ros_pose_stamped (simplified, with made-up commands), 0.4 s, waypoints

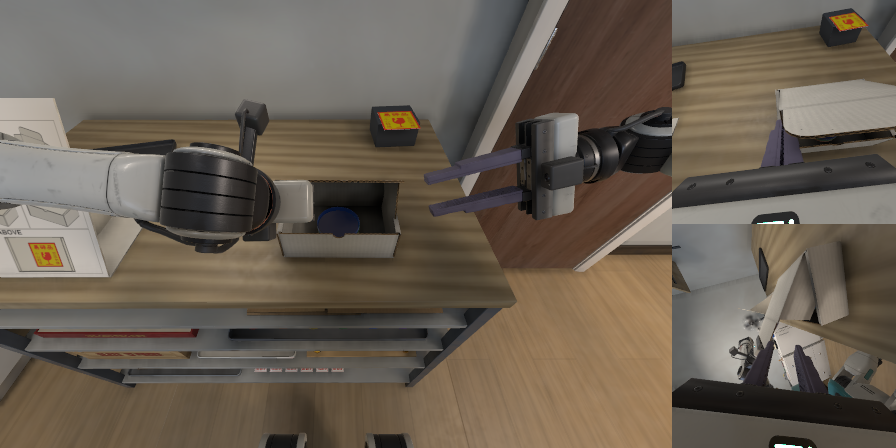R 430 -145 998, -5 96 -29, -42 -28 -86, 38. L 471 91 929, 68 -1 -73, 1 -100 2, 2. Base. Head 0 49. Camera 148 0 1251, 66 0 -75, 0 -100 0
right_pose: {position: {x: 0.4301, y: -0.1453, z: 0.9975}, orientation: {x: -0.786, y: 0.159, z: 0.150, w: 0.578}}
right_gripper: {position: 0.0378}
left_pose: {position: {x: 0.4708, y: 0.0910, z: 0.9292}, orientation: {x: 0.930, y: 0.007, z: 0.367, w: 0.009}}
left_gripper: {position: 0.0019}
base: {forward: 0.0000, left: 0.0000, turn_left: 0.000}
head: {pan: 0.001, tilt: 0.848}

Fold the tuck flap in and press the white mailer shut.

right_pose: {position: {x: 0.4345, y: -0.1436, z: 1.0120}, orientation: {x: -0.650, y: 0.181, z: 0.274, w: 0.685}}
left_pose: {position: {x: 0.4724, y: 0.0919, z: 0.9252}, orientation: {x: 0.934, y: 0.006, z: 0.357, w: 0.007}}
left_gripper: {position: 0.0001}
head: {pan: 0.004, tilt: 0.848}
